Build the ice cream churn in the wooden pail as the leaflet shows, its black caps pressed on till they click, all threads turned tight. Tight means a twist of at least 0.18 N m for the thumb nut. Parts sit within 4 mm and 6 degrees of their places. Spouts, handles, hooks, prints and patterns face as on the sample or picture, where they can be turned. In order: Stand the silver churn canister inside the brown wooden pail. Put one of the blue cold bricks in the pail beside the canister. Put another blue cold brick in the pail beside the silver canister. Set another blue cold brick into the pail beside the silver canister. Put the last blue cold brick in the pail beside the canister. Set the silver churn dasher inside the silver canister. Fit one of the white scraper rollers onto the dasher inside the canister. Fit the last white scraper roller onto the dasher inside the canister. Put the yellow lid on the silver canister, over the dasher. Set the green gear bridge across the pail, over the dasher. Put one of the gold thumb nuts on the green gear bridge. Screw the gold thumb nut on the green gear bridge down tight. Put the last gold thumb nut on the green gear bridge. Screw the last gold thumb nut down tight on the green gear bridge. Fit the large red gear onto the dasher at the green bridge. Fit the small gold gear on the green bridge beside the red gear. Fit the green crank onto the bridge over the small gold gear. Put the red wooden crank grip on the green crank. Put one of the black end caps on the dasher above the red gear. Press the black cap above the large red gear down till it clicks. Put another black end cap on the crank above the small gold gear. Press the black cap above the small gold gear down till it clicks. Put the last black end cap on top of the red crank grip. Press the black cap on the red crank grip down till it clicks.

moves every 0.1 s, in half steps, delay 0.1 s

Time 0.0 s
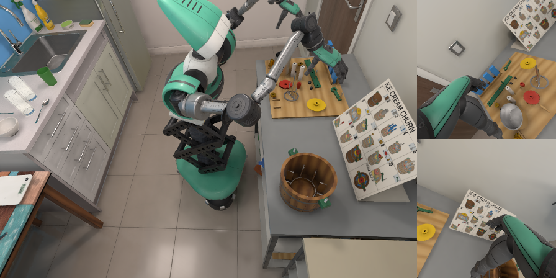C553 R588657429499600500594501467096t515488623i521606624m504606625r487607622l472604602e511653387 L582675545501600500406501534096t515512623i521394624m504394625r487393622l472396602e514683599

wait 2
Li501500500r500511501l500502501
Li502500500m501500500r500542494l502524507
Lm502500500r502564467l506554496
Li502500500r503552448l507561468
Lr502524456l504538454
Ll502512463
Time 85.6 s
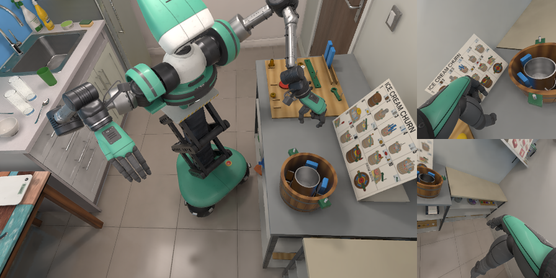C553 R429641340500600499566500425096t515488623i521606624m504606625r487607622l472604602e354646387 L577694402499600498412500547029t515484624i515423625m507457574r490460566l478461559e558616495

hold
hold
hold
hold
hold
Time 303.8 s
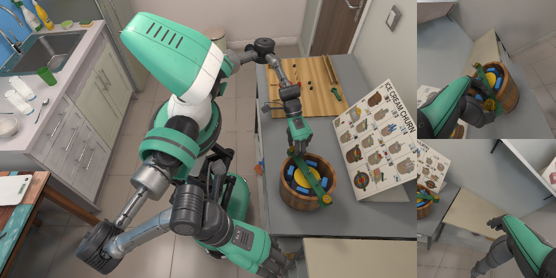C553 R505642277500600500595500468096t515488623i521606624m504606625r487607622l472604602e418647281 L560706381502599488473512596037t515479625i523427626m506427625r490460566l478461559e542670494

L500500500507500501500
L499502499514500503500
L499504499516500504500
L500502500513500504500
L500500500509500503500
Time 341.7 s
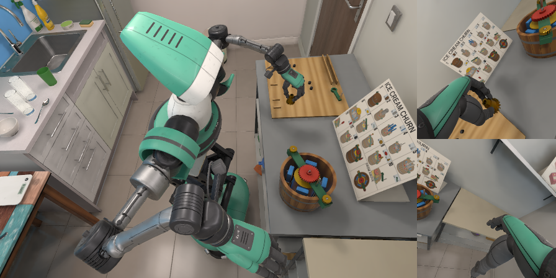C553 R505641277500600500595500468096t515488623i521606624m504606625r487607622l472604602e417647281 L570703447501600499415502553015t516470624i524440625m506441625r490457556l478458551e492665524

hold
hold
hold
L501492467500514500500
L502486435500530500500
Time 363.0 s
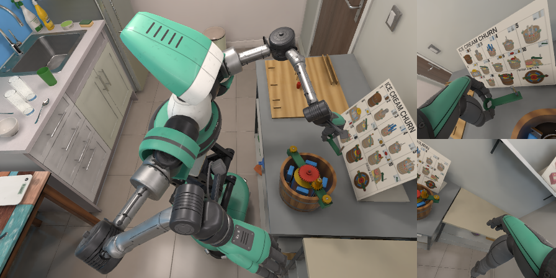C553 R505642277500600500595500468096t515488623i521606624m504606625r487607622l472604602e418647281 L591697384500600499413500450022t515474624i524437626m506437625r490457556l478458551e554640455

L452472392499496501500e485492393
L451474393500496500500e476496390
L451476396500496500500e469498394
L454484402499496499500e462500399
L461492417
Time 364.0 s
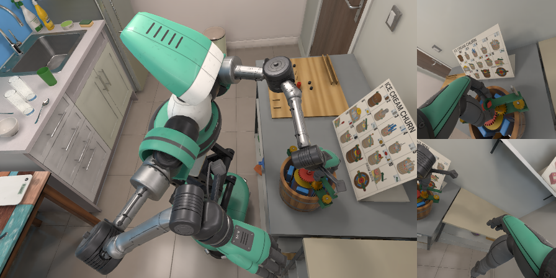C553 R505642277500600500595500468096t515488623i521606624m504606625r487607622l472604602e418647281 L573691343500600499416499446022t515474624i524437626m506437625r490457556l478458551e543640414

hold
hold
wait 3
L500500500496504499500
L500504500494508497500
L499508501491510494500
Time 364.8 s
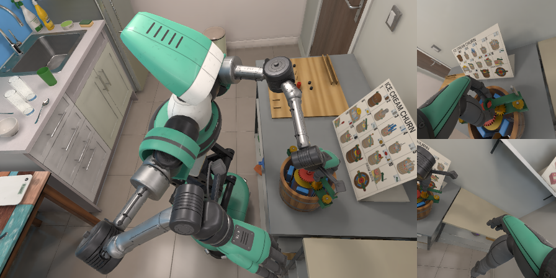C553 R505642277500600500595500468096t515488623i521606624m504606625r487607622l472604602e418647281 L573692343500600498416499446022t515474624i524437626m506437625r490457556l478458551e544640414

L499510501493510496500e514510522
L500510500494506497500t501480494e511516511
L500512500e507518504
L500512500e504516501
L500510500
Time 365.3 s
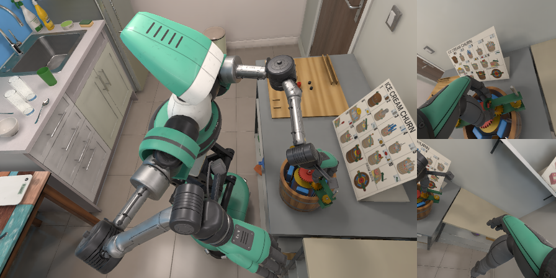C553 R505642277500600500595500468096t515488623i521606624m504606625r487607622l472604602e418647281 L573694343503600493412499452022t515474624i524437626m506436625r490457556l478458551e547643418

L500510500
L499512501
L500512500
L500512500
L500510500
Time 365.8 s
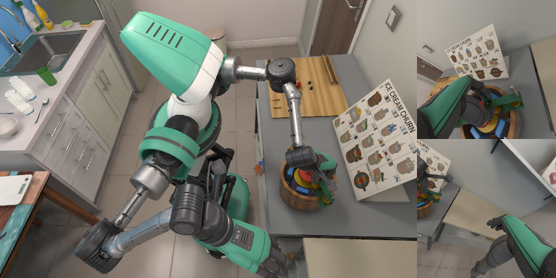C553 R505642277500600500595500468096t515488623i521606624m504606625r487607622l472604602e417647281 L573697343503600493412499452022t515474624i524437626m506436625r490457556l478458551e547645418

hold
hold
hold
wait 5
L500502500500494500500
L500502500500488500500t501484496i499508498m500507498
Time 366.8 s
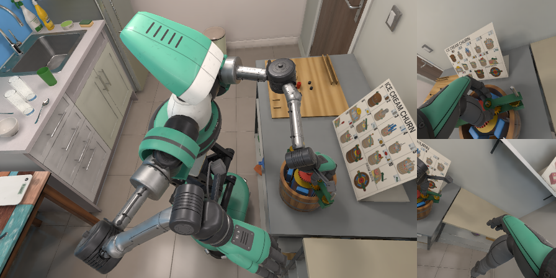C553 R505642277500600500595500468096t515488623i521606624m504606625r487607622l472604602e417647281 L573699343503600493413499451022t515474624i524437626m506436625r490457556l478458551e547645418

L499500499500488500500t500495499i500503499m500502499
Lt500501500i500499500m500499500
L500500500t500501500i500499500m500499500
Lt500502500i499498500m500498500
Lt500502500i499498500m500498500
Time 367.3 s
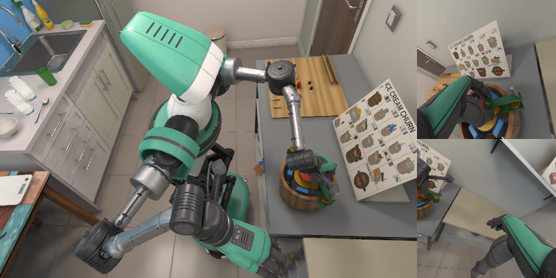C553 R505642277500600500595500468096t515488623i521606624m504606625r487607622l472604602e417647281 L573699343503600494416499446026t514476624i524435626m506435625r490457556l478458551e546646416

Lt501505500i499493500m500494500r500501501l500501501
Li500492499r500501502
Lt501501500i501495499r500502506l501502505
Lt500499500r500501504l501501503
Lr500503504l500501503
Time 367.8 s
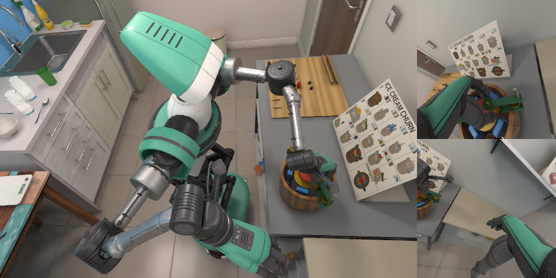C553 R505642277500600500595500468096t515488623i521606624m504606625r487607622l472604602e417647281 L573699342503600494416499446037t515480624i524427625m506429625r490459560l478460554e546646416

Lr500501505l500501504
L500498500
L500486500l501500503
L500474506t500502500i500499500m500498500l501500502
L505468530500504500500r500500501
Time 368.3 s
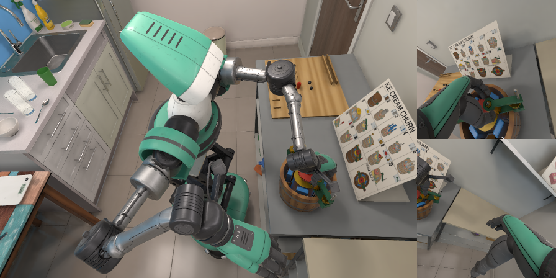C553 R505642277500600500595500468096t515488623i521606624m504606625r487607622l472604602e417647281 L573697342503600494416499446036t515479624i524428625m506428625r490460565l479461559e546646416

L509474559500508500500t500501500e523462565
L515494590501510501500e531462594
L518512607503512500500e531472611
L520522614503514500500e527494618
L520522614501514501500e520500620
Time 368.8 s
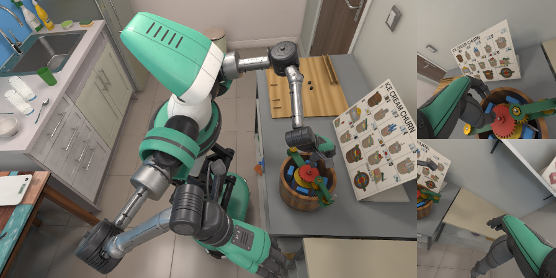C553 R505641277500600500595500468096t515488623i521606624m504606625r487607622l472604602e418647281 L576695361503600494412500453038t515480624i524427625m506427625r490460566l479461560e552639433

L517524614501514501500e510506622
L517524614501512501500e500508620
L517524614503512500500e490512619
L518522613503512500500e480514620
L518522613501514501500
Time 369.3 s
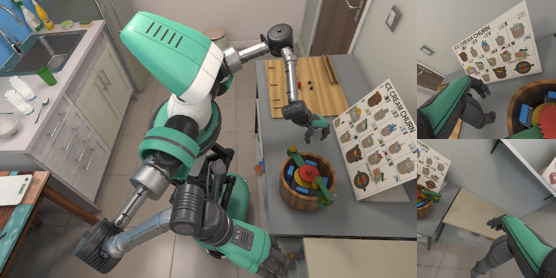C553 R505642277500600500595500468096t515488623i521606624m504606625r487607622l472604602e417647281 L580701390502600494407500463038t515480624i524427625m506427625r490460566l479461560e553640464

L518522613501514501500
L518522613503512500500
L517524614503512500500
L517522614503512500500
L518524616501512501500
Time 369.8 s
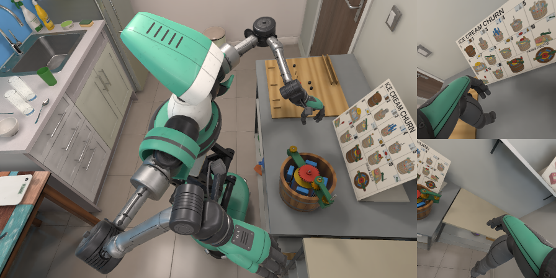C553 R505641277500600500595500468096t515488623i521606624m504606625r487607622l472604602e418647281 L584707418501600495403500475038t515480624i524427625m506427625r490460566l479461560e542647494

L518524613501510501500
L518524613501510501500
L518524613503512500500
L517522614503512500500
L517522614503510500500
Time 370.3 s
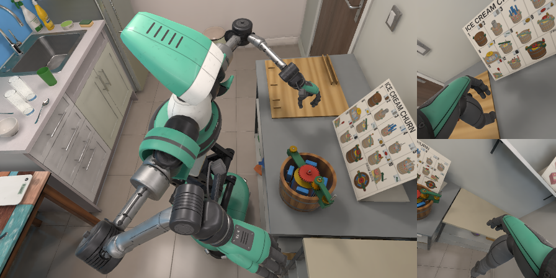C553 R505641277500600500595500468096t515488623i521606624m504606625r487607622l472604602e418647281 L588713447501600496401500485038t515480624i524427625m506427625r490460566l479461560e519657515

L517522614503510500500
L518524613501510499500e422522522
L518524613501512499500e431522516
L518522613500512500500e441518512
L517522614501510501500e453512508
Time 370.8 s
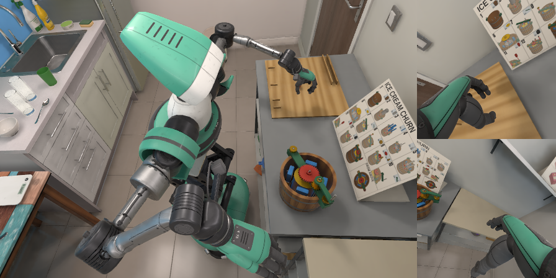C553 R505641277500600500595500468096t515488623i521606624m504606625r487607622l472604602e418647281 L592719475501600498400501494038t515480624i524427625m506427625r490460566l479461560e499663523

L518524613503510500500e465510505
L517528609503510500500e475506503
L515530602501510499500e484504502
L514530592501510499500e494502500
L511530569
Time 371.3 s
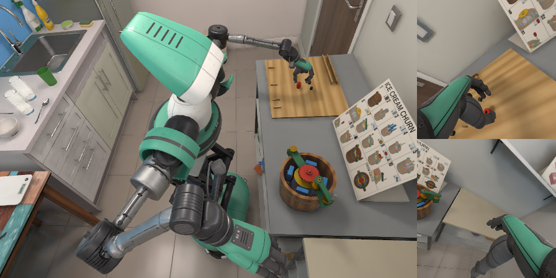C553 R505641277500600500595500468096t515488623i521606624m504606625r487607622l472604602e418647281 L596726503501600499400501503038t515480624i524427625m506427625r490460566l479461560e490665524

L509526545501504499500
L502522521
L501512507
L500506500
hold
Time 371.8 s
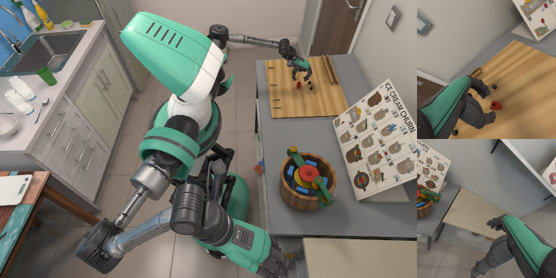C553 R505642277500600500595500468096t515488623i521606624m504606625r487607622l472604602e418647281 L597731511502600499400502505038t515480624i524427625m506427625r490460566l479461560e491665524

hold
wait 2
L499504499
L499510499
L499520499
L500526500
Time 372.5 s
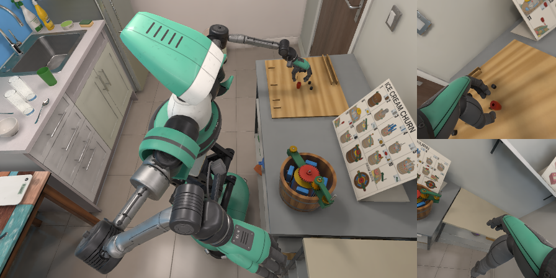C553 R505642277500600500595500468096t515488623i521606624m504606625r487607622l472604602e418647281 L597732511502600499400502505038t515480624i524427625m506427625r490460566l479461560e491665524

L500528500
L499528501
L500522500
L500516500500502500500
L500510500
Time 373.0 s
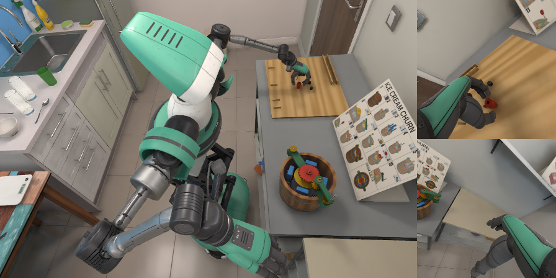C553 R505641277500600500595500468096t515488623i521606624m504606625r487607622l472604602e418647281 L597739511502600499400502505038t515480624i524427625m506427625r490460566l479461560e493664524

hold
hold
hold
Lt500495500i500504500m500505500
hold
Lt500495500i500504500m500505500
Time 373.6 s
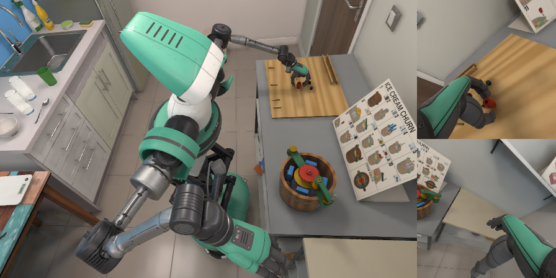C553 R505641277500600500595500468096t515488623i521606624m504606625r487607622l472604602e418647281 L597740511502600499400502506037t515479624i524427625m506427625r490460566l479461560e494664524

Lt500496500i500504500m500505500
Lt500496500i500504500m500505500
Lt500496500i500504500m500505500
Lt500496500i500504500m500505500
Lt500496500i500504500m500505500
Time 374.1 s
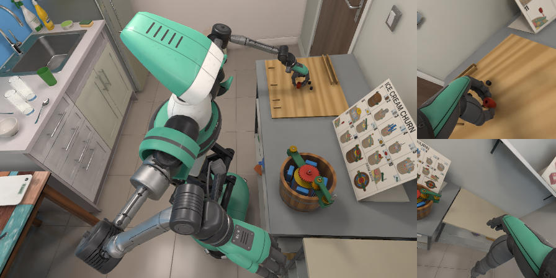C553 R505641277500600500595500468096t515488623i521606624m504606625r487607622l472604602e418647281 L597740511502600499400502506022t515472624i524434625m506436625r490460566l479461560e494664524

Lt500501500i500504500m500501500
Lt500495499i499501500m500502499l500500499
Lt501489497i499503499m500504498r500500497l500500498
Lt501483495i499504498m500506497l501500497
Lt501485496i499506498r500500497
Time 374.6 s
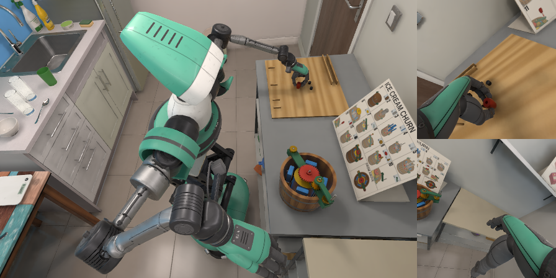C553 R505642277500600500595500468096t515488623i521606624m504606625r487607622l472604602e418647281 L597740511502600499400502506019t515471625i524436625m506438626r490460565l479461559e494664524

Li499507498m500508497r500500497l501499497
Lr500500497
Lr500500497l500500498
Lr500500497l500500498
hold
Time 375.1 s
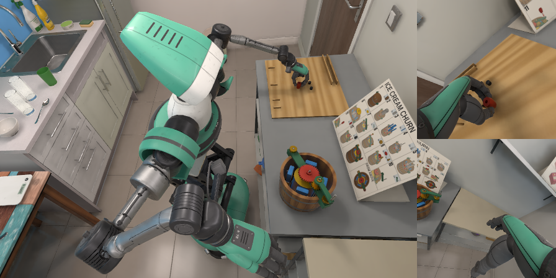C553 R505641277500600500595500468096t515488623i521606624m504606625r487607622l472604602e418647281 L597740511502600499400502506017t516470624i524436625m506439625r490460560l479461555e494664524

Lr500499497l500499498
L500498500
L501486499
L500470494r499499499l500499499
L497448477e484506502
L494434455500502500500e484506502
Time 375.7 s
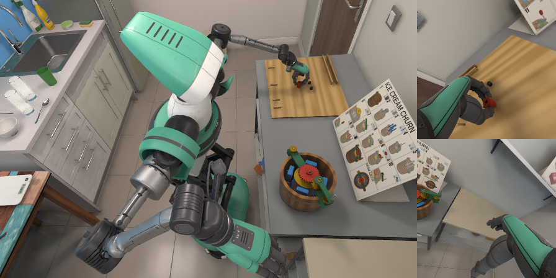C553 R505641277500600500595500468096t515488623i521606624m504606625r487607622l472604602e418647281 L597737511502600499400502506017t516470624i524436625m506439625r490459557l479459552e493664524

L492432428501504501500r500498499l500499499e490502502
L489440408501506501500e503498500
L490452395501508501500e516496498
L489462391501508501500e525494497
L489466388500508503500e535492495
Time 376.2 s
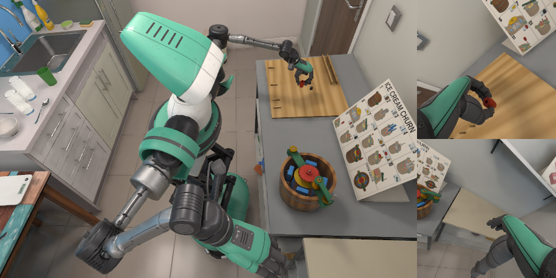C553 R505642277500600500595500468096t515488623i521606624m504606625r487607622l472604602e418647281 L595723492501600500400501510017t516470624i524436625m506439625r490457556l478458551e492664524

L489468388500506503500
L489468388500506500500
L489470388500508500500
L487470387501508501500
L487468387500508503500
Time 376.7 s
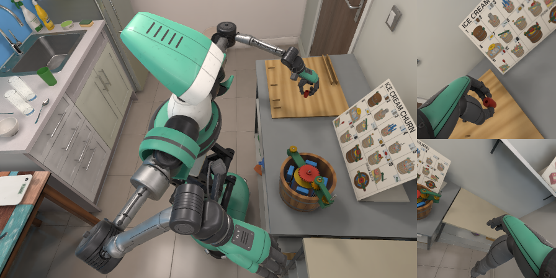C553 R505641277500600500595500468096t515488623i521606624m504606625r487607622l472604602e418647281 L592715465500600501401500516017t516470624i524436625m506439625r490457556l478458551e503661522

L487468387501508501500
L489468388500508500500
L489468388500508500500e580470455
L489468388500508500500e580462447
L489468388501506501500
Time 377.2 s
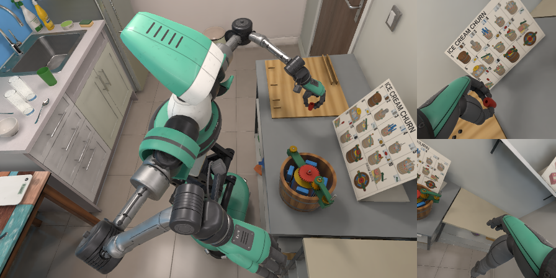C553 R505641277500600500595500468096t515488623i521606624m504606625r487607622l472604602e418647281 L590707436499600502403499523017t516470624i524436625m506439625r490457556l478458551e522655514

L487468387501506501500
L487468387500508500500
L489468388500508500500e561464420
L487468390500508500500e556462412
L487468390500506500500
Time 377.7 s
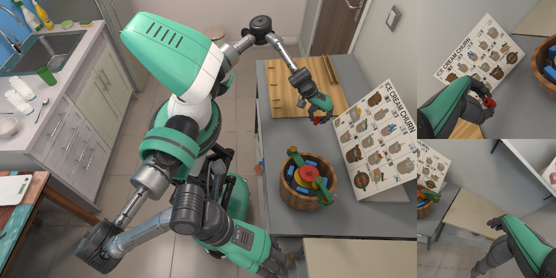C553 R505642277500600500595500468096t515488623i521606624m504606625r487607622l472604602e418647281 L587699408498600503404498529017t516470624i524436625m506439625r490457556l478458551e540646496

L487468387500506500500
L487468387501508501500
L486468388501508501500e529476399
L487468390500508500500e519472398
L489468388500506500500
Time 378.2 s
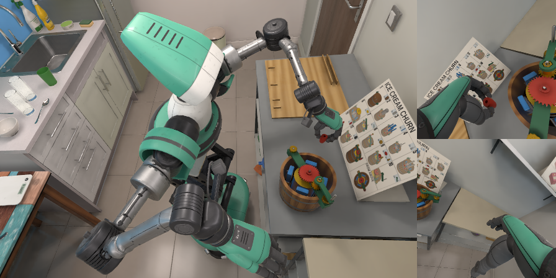C553 R506642277500600500595500468096t515488623i521606624m504606625r487607622l472604602e418647281 L584691380497600504406496534017t516470624i524436625m506439625r490457556l478458551e551639471

L489468388500506500500
L486470388500506500500
L486470388500508500500e490488393
L487470390500508500500e482488393
L487470390499508499500e475492391
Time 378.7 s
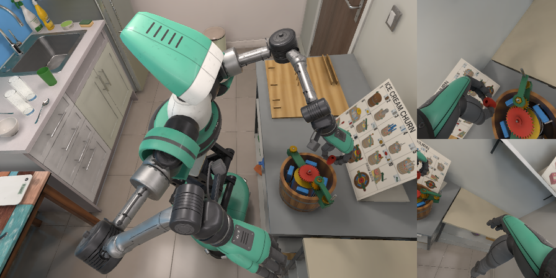C553 R506642277500600500595500468096t515488623i521606624m504606625r487607622l472604602e417647281 L582683352497600506408495540017t516470624i524436625m506439625r490457556l478458551e552635444

L489476394499506499500
L489482403500506500500
L492496425500504500500e474526421
L497506449e481526448
L501512476499502499500e493518473
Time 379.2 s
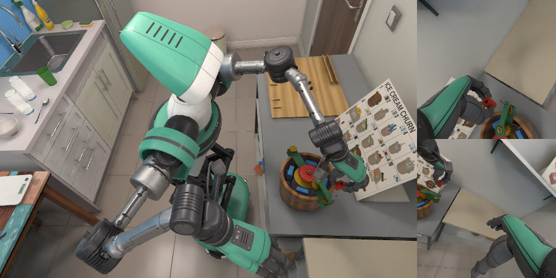C553 R505642277500600500595500468096t515488623i521606624m504606625r487607622l472604602e417647281 L579678327497600507411494545017t516470624i524436625m506439625r490457556l478458551e545636419

L501508493
L500504500
hold
hold
hold
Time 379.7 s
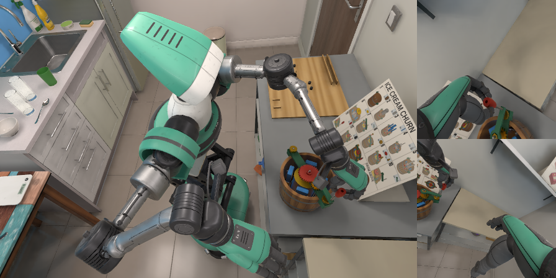C553 R505641277500600500595500468096t515488623i521606624m504606625r487607622l472604602e418647281 L579680323497600506411495546017t516470624i524436625m506439625r490457556l478458551e544638416

hold
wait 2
L497500503
L494504503500500497500
L494508503
L493510501
